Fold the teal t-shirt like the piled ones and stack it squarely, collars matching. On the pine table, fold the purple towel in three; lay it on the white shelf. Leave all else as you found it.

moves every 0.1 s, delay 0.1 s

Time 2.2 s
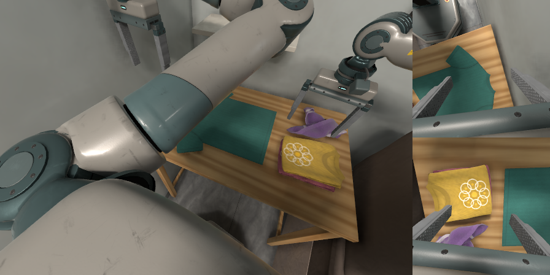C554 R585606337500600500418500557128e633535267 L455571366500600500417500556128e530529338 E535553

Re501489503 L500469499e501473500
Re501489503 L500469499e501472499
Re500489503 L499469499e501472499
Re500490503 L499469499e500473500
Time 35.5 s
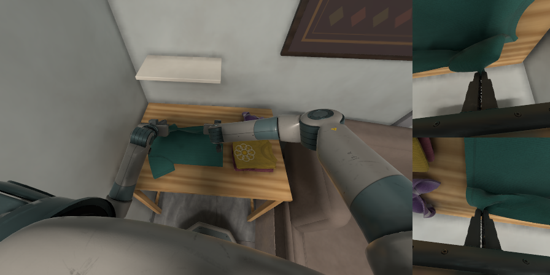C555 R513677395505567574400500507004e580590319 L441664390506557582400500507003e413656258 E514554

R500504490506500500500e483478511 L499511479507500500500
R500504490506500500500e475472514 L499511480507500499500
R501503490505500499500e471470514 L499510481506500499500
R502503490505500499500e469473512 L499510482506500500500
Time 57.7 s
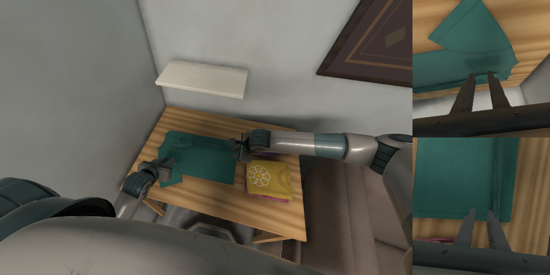C555 R534679351481593532523473593024e621591299 L453677343518567572403500525027e407649218 E514554

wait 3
R500499499
hold
R500500499e498498501 Le501497501
Re497497500 Le501493499
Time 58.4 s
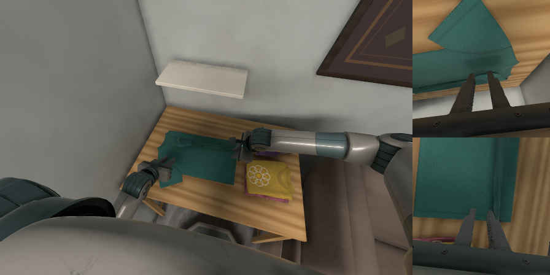C555 R534679351480593531523473594024e621591299 L453677343518567572403500525027e407649218 E514554

Re496495500 L500500499e502488498
Re496494499 Le502485497
Re495493498 Le503481497
R500500499e494492497 L500500499e503478497
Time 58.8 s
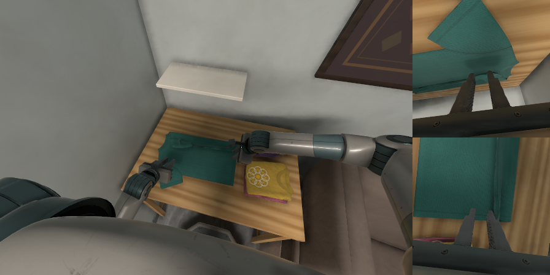C555 R534683351481593531523473594024e621593298 L453681343518567572403500525027e407649217 E514554

Re493490497 Le503475497
Re493489497 Le504474497
Re492489497 Le504474498
Re492489497 Le504474498
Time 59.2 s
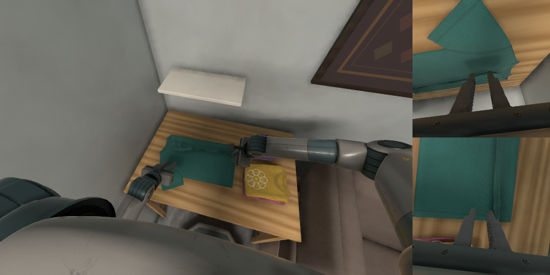C555 R533693351481593531523474594024e618598297 L453690343518567572403500525027e408648215 E514554

Re492489497 Le504475499
Re493489497 Le504477500
R500499499e493490497 L500499499e504479500
R500498499e494491498 L500498499e503482501
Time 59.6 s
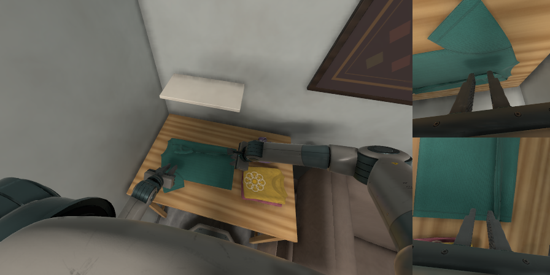C555 R534701351480593531524474594024e616602296 L453698343518567572403500525027e410649215 E514554

Re495493498 Le503486501
R500498499
Re497497500 Le501494501
hold
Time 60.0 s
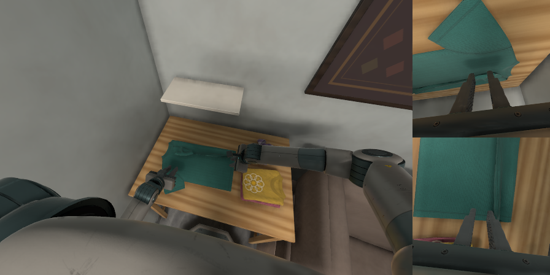C555 R533705351480593531523473594024e615605295 L453702343518567572403500525027e410649215 E514554

hold
hold
hold
R499499495499500500500 L503498512496500501500
R498500491498500500500 L506497525493500502503
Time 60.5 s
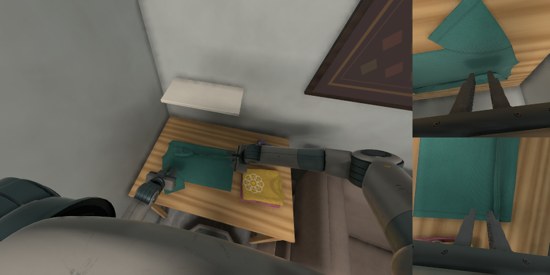C555 R533705351481593531523473594024e615605295 L453703343518567572403500525027e410649216 E514554

R497502487497500500500 L509497535490500502500
R496503486496500500500 L510498537488500503500
R495503483496500500500 L510498536488500503500
R494502481496500500503 L510497535488500503500
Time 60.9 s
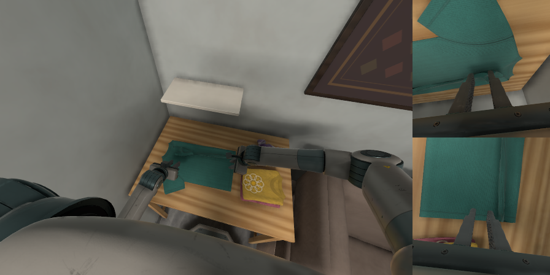C555 R533706347481594528523477594024e614606295 L456703354516575564403500525030e413655234 E514554

R494503478495500500500 L509498534488500503500
R494503478495500500500 L509498534488500503500
R494503478495500500500 L509499533489500503500
R494503477494500500500 L509501534489500503500
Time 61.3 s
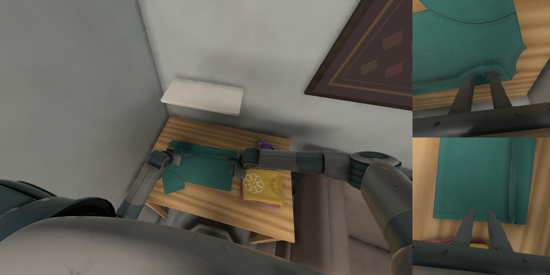C555 R530708340481595523524482596027e614607294 L459702366513584553403500524030e418657255 E514554

R494503476494500500500 L509503534490500503500
R494504476494500501500 L509504535490500502500
R494504477494500501500 L509506533490500502500
R494504477495500500500e497502501 L509507530490500502500
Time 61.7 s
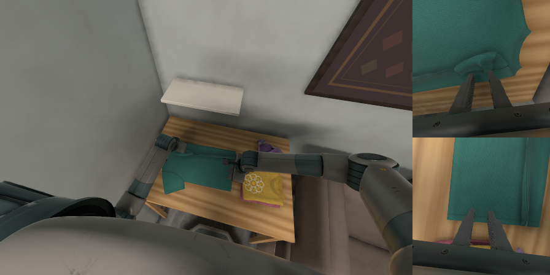C555 R529709333480597517524488596027e614608293 L461704376511589544403500524030e422656268 E514554

R494503478495500500500 L507508524490500503500
R494503479495500500500 L505508519490500503500
R495503480495500500500 L503509512492500502500
R495503482496500500500 L502511507495500501500
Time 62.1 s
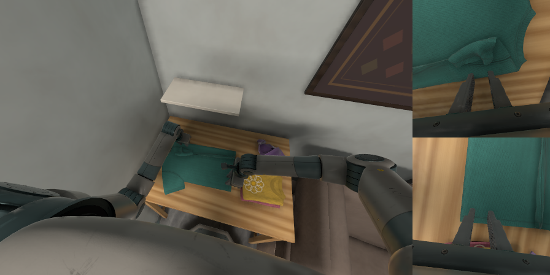C555 R527710325480597511524494597027e613609293 L464707386508595531403500524030e429653286 E514554

R495502484496500500500 L501514503497500501500
R496501486 L501514503497500501500
R497501491498500500500 L501513502497500501500
R499500495 L501510501
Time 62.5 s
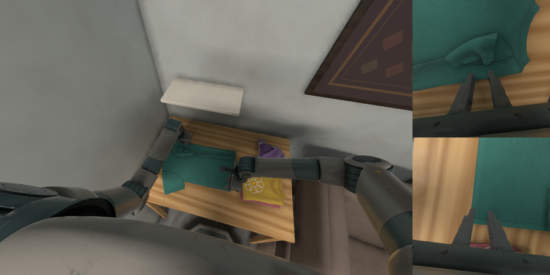C555 R525711320480598507524498597027e612610293 L464712388507596527403500524030e431651290 E514554

L500507498
L499503494499500500500
L497501489
L496499486
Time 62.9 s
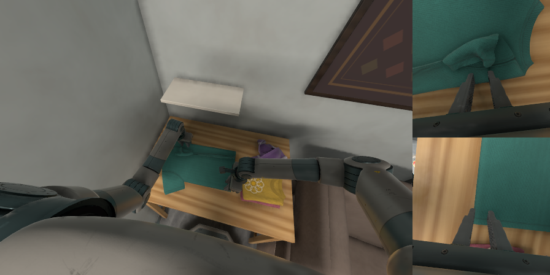C555 R525712320480598506524499597027e612610292 L464714387506597525403500524030e431652289 E514554

L496499484
L496499482
L495499481
L495499478
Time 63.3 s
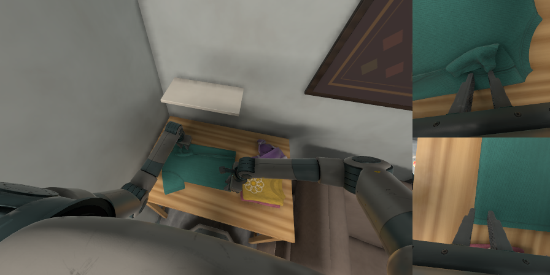C555 R525711320480598506524499597027e612610293 L463714382506597525403500524030e429653284 E514554

L494499477
L495499476
L495499476
L495499476
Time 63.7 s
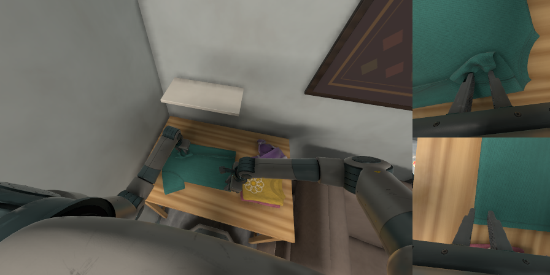C555 R525711320480598506524499597027e612610293 L461714375506597525403500524030e426655277 E514554

L495499477
L496499477
L497499478
L497500478
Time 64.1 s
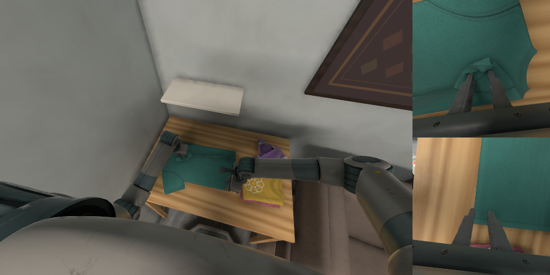C555 R525711320480598506524499597027e612610293 L460714367506597525403500524030e423656271 E514554

L497500478
L496500479
L496499479
L496499480
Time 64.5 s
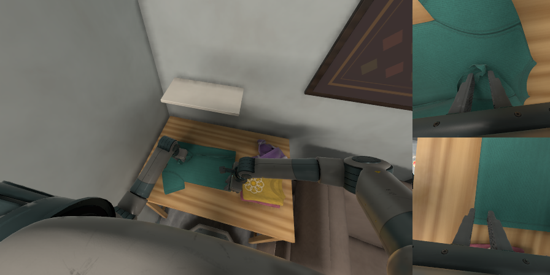C555 R525711320480598506524499597027e612610293 L459715360506597525403500524030e421657264 E514554

L496498480499497500500
L496496482498494499500
L496493482497491499500
L495490482497491499500
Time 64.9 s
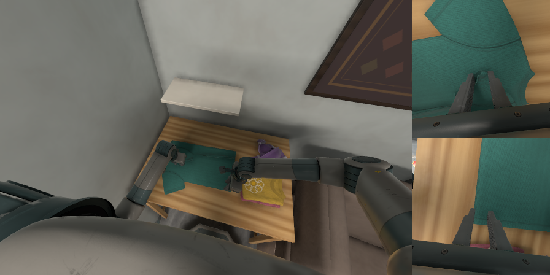C555 R525711320480598506524499597027e612610293 L457714354506597524402501520030e421657259 E514554

L495487483497490499500
L495486484497491499500
L497489488497493499500
hold
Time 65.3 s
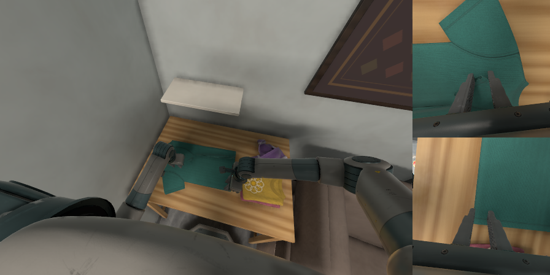C555 R525711320480598506524499597027e612610293 L456711349505598521401503511030e422658256 E514554

hold
hold
hold
L499499494499493499500
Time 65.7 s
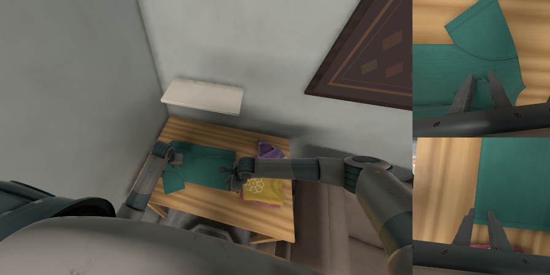C555 R525712320480598506524499597027e612610293 L456709348505598520400503507030e422658256 E514554

L498499488499486498500
L497499484498480497500
L497499483498478497500
L497499483498478497500
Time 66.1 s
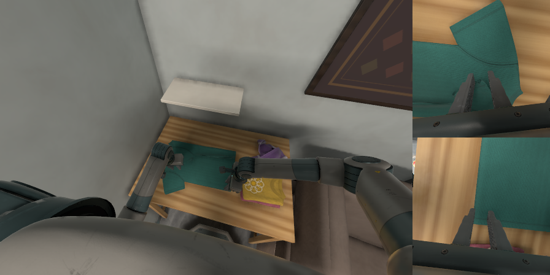C555 R525711320480598506524499597027e612610293 L455709344504598519401506491030e427659251 E514554

L497499484498478497500
L497499484497478497500
L497499484497478497500
L498499484497478497500
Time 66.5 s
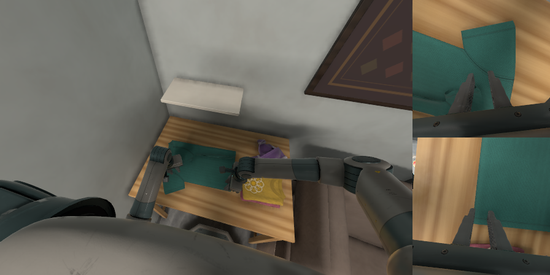C555 R525711320480598506524499597027e612610293 L454709339504598517406509466030e435659245 E514554

L497499484498478497500
L497499484498477497500
L497500485497477497500
L497500485497478497500
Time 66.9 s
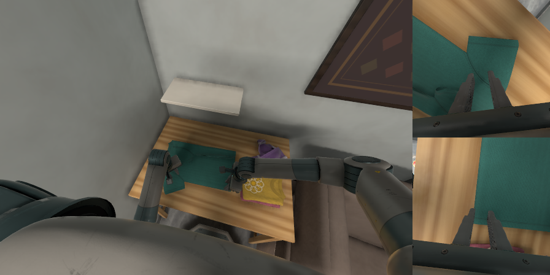C555 R525711320480598506524499597027e612610293 L453709335504599516417512446030e440659241 E514554

L498500486497478497500
L497499486497478498500
L497499487497479499500
L497500486496479500500
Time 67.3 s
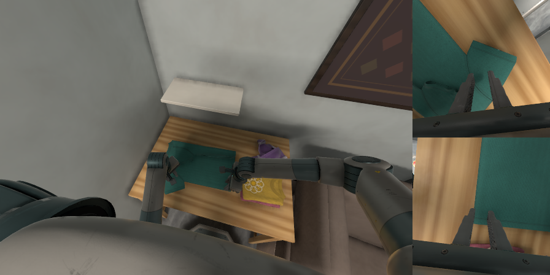C555 R525711320480598506524499597027e612610293 L452709330504599513434512426030e449659238 E514554

L497501486496479500500e513498497
L497502487496479500500e503499498
L496503487496479500500e495500498
L496504487496479500500e494500499
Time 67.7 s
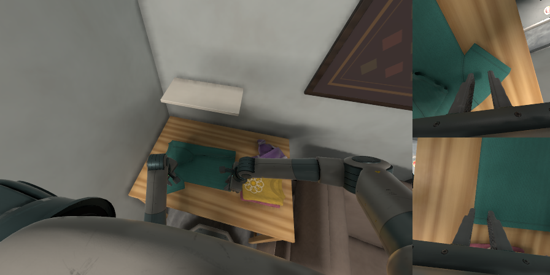C555 R525712320480598506524499597027e612610293 L451710326501600509457508410030e453658235 E514554

L496504487496480500500e500500499
L497504488496480500500e501500500
L498504488496479500500e499500500
L498504489496479500500e495500500
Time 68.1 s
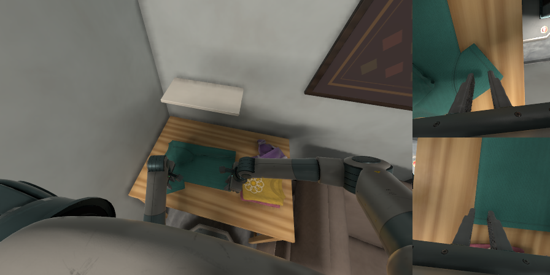C555 R525712320480598506524499597027e612610293 L451711322500600505477505403030e453658235 E514554

L497504489496480500500e493500500
L498503492497486499500e494500501
hold
hold
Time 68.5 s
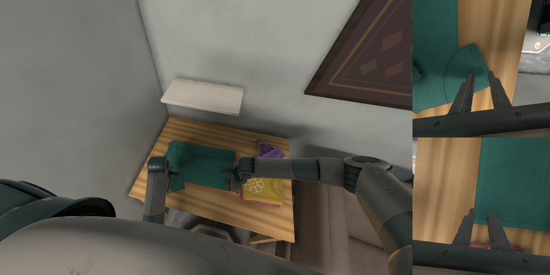C555 R525712320480598506524499597027e612610293 L450713319500600500501500400030e451658234 E514554

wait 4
L499500500
hold
L499500500
hold
hold
R501504499 L499502499
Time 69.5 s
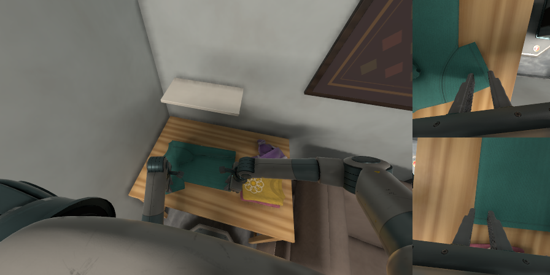C555 R525712320480598506524499597027e612610293 L450713319500600500501500400030e451658234 E514554

R503508499 L499505499
R504511499 L500508499
R503511500 L500508499
R501510500 L500508499
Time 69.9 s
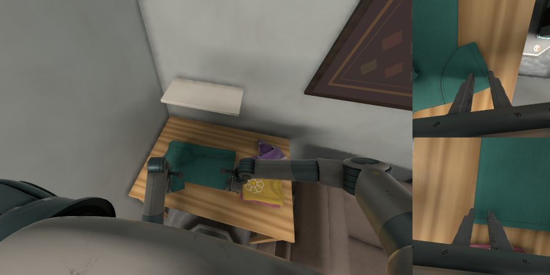C555 R526715320480598506524499597027e612612292 L450716319500600499501499400030e451658234 E514554

R500509500 L500507499
R500508499 L500507499
R500507499 L500506499
L499504499
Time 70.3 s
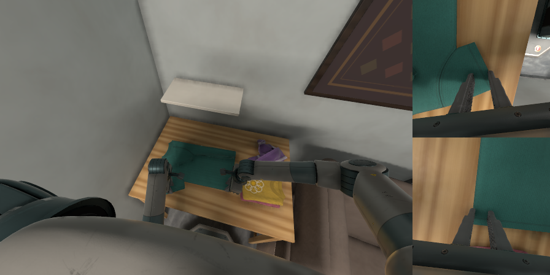C555 R526718320480598506524499597027e611613291 L450718319500600499501499400030e451658234 E514554

R500502499500500500495 L499502500500500500494
R500502500
R500502501500500500494 L500501501500500500490
R500502502 L500501502
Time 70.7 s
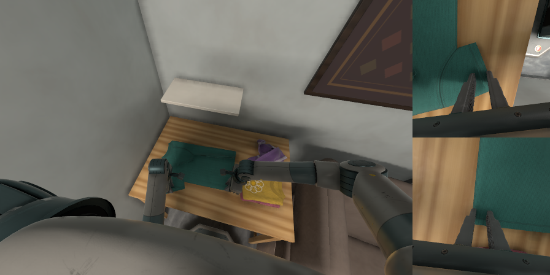C554 R526718321480598506524499597017e611613292 L450718319500600500501500400019e451658234 E514554

R501502502500500500494 L500501503500500500493
R501502503
R501502502499501500497 L499501503500500500496
R501502503 L499501503
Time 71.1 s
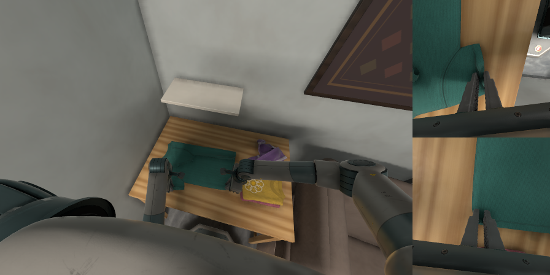C554 R526718322480598506524499597006e611613292 L450718320500600499501499400006e451658236 E514554

R501502502500500500495 L499501503500500500495
R501502503
R501502502 L500501502
R501502502
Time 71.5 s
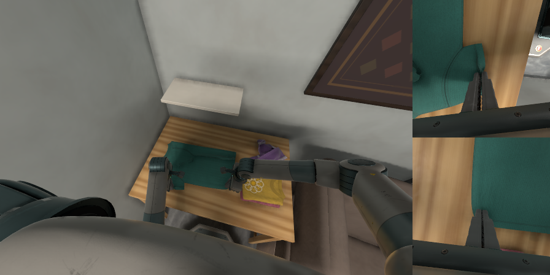C554 R526718323480598506524499597001e610613293 L450718321500600499501499400004e451658237 E514554

hold
hold
L499501500
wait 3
R502498501498500500500 L500491502502501500500
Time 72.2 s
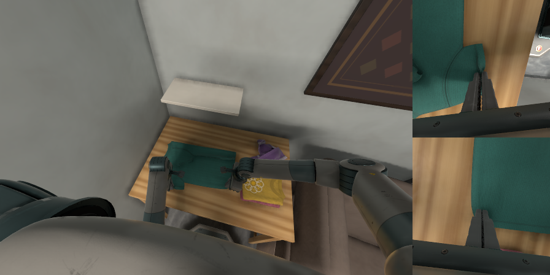C554 R526718323480598506524499597001e610613293 L450718321500600499501499400004e451658237 E514554

R502494502495500501500 L500482504504501499500
R502491503494500502500 L501475507506502499500
R501489503493500502500e499487511 L502473508506502499500
R501489503493500502500 L503473510506502499500
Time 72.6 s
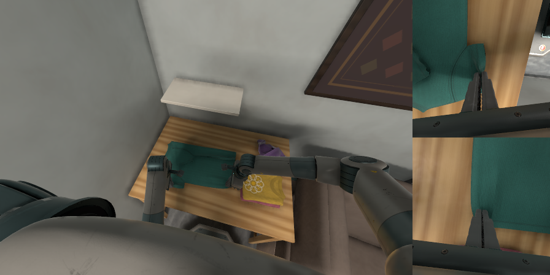C555 R527716323478598500524506597001e611610294 L450712323501600505500505400004e451658235 E514554

R500489504493500502500 L503475512506502499500
R501490505493500502500 L503478514506502498500
R501491505492500502500 L504481515506503499500e496502510
R501491506492500501500 L504482517504504499500e494502515
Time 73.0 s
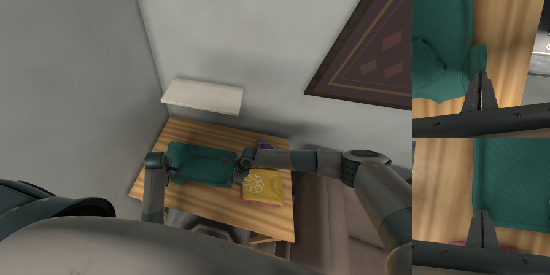C555 R528713325476597492524514596001e610607297 L451704327503599511497511401004e451658237 E514554

R501492506492500502500 L505484520502506500500
R501492507492500502500 L506485524501507500500
R501493507491500502500 L506486526501507501500
R502493508491500502500 L507487529501507501500
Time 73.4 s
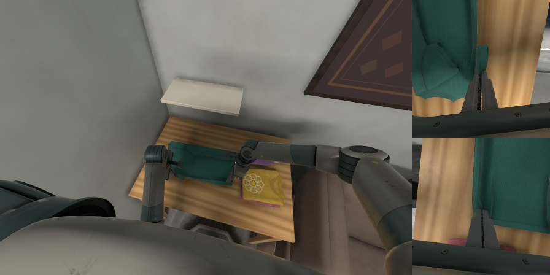C555 R528711328474595482523524594001e608605299 L453699335503599513490513401004e449659245 E514554

R502493509491500502500 L507488530501508501500
R502494509492500502500 L508491529500508501500
R502495509492500502500 L508494529500508501500
R502498508492500502500 L507497528499507501500
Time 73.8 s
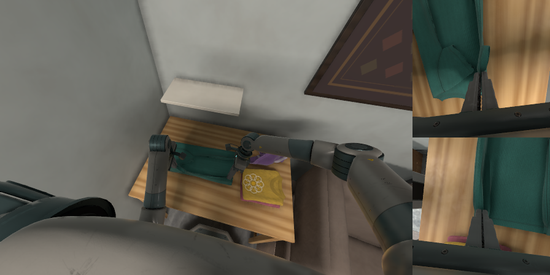C555 R529709331472592473523534591001e605605301 L456696345503599513481513403004e449659256 E514554

R502499508492500502500 L507500528499507501500
R502499509493500502500 L507503527498508501500
R502500509493500502500 L507506527497508501500
R502500509493500502500 L506508526497508501500e495495534
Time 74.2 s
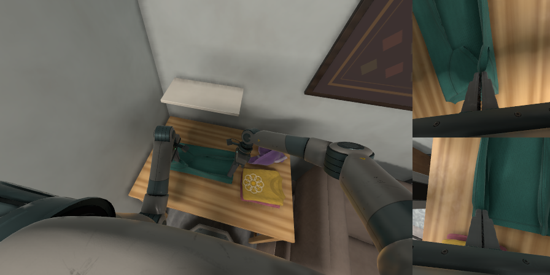C555 R530709334470588465522543588001e600607303 L458697354503599510473510404004e449658267 E514554

R501500509493500502500 L506509525497507501500
R502501509493500501500 L506510523497507501500
R501501508493500501500 L506511520497507501500
R502501508493500501500 L504511518497507501500
